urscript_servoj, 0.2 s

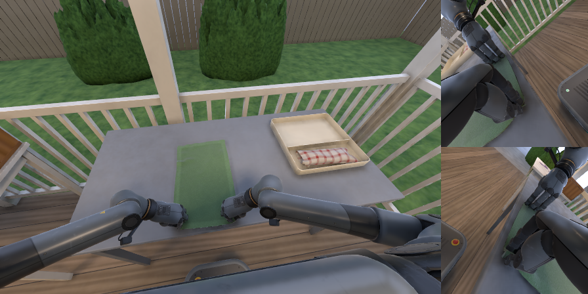R joints 9 61 -57 131 59 -44 -34, 310 -81 818, 0 6 -100, 2 100 6, 5, tips 16 30 125, 24 51 125, 6 53 125, -13 51 121. L joints 14 71 -59 130 75 -38 -46, 317 125 818, 0 -6 -100, 4 100 -6, 0, tips 17 -38 124, 24 -51 125, 6 -54 125, -13 -51 121. Torso joints 726. Base. Head -8 50. Camera 124 -11 1477, 64 -9 -77, -14 -99 0
servoj([0.1500, 1.0703, -0.9900, 2.2830, 1.0332, -0.7614, -0.5947]) # right
rq_move(242) # right
set_thumb([0.016, 0.030, 0.125]) # right
set_index([0.024, 0.051, 0.125]) # right
set_middle([0.006, 0.053, 0.125]) # right
set_ring([-0.013, 0.051, 0.121]) # right
servoj([0.2495, 1.2380, -1.0311, 2.2695, 1.3133, -0.6716, -0.8075]) # left
rq_move(255) # left
set_thumb([0.017, -0.038, 0.124]) # left
set_index([0.024, -0.051, 0.125]) # left
set_middle([0.006, -0.054, 0.125]) # left
set_ring([-0.013, -0.051, 0.121]) # left
set_torso([0.726])
set_base([0.000, 0.000, 0.0000])
set_head([-0.1410, 0.8726])

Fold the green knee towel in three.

servoj([0.1511, 1.0626, -0.9955, 2.2656, 1.0397, -0.7555, -0.6064]) # right
rq_move(255) # right
set_thumb([0.016, 0.040, 0.124]) # right
set_index([0.024, 0.047, 0.124]) # right
set_middle([0.006, 0.048, 0.125]) # right
set_ring([-0.013, 0.048, 0.121]) # right
servoj([0.2518, 1.2348, -1.0328, 2.2601, 1.3176, -0.6745, -0.8125]) # left
set_thumb([0.017, -0.044, 0.124]) # left
set_index([0.023, -0.048, 0.124]) # left
set_middle([0.006, -0.051, 0.124]) # left
set_ring([-0.013, -0.048, 0.121]) # left
